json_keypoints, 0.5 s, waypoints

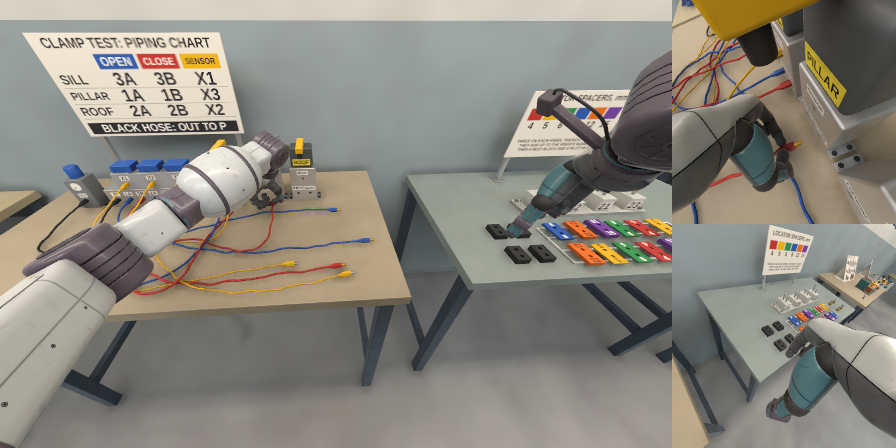R 540 -392 258, 14 17 -98, 50 -86 -7, 60, tips 22 3 153, 21 113 154, 9 54 92. L 945 177 31, 22 -30 -93, 0 -95 31, 0, tips 25 -42 133, 27 -70 136, 9 -56 81. Base. Head -4 40. Camera 226 -5 532, 76 -5 -64, -7 -100 0
{"right": {"points": [522.8, -412.0, 375.1, 520.0, -357.3, 261.0, 560.0, -426.8, 255.0], "thumb": [21.6, 2.5, 152.8], "index": [21.4, 112.9, 154.5], "middle": [9.0, 53.8, 92.3]}, "left": {"points": [918.5, 213.2, 142.0, 945.1, 167.1, 33.9, 945.0, 186.3, 27.6], "thumb": [24.7, -42.0, 133.5], "index": [27.5, -69.7, 135.8], "middle": [8.9, -55.5, 80.7]}, "base": [0.0, 0.0, 0.000], "head": [-0.070, 0.699]}

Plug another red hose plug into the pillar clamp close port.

{"right": {"points": [523.0, -412.3, 374.5, 520.1, -357.4, 260.4, 560.3, -427.1, 254.4], "thumb": [21.5, 2.6, 152.8], "index": [21.4, 113.1, 154.5], "middle": [9.0, 54.2, 91.9]}, "left": {"points": [952.5, 212.4, 142.7, 978.7, 166.6, 34.5, 978.6, 185.6, 28.2], "thumb": [25.7, -48.0, 131.5], "index": [28.5, -63.7, 132.8], "middle": [8.9, -55.5, 79.7]}, "base": [0.1, 0.0, 0.000]}
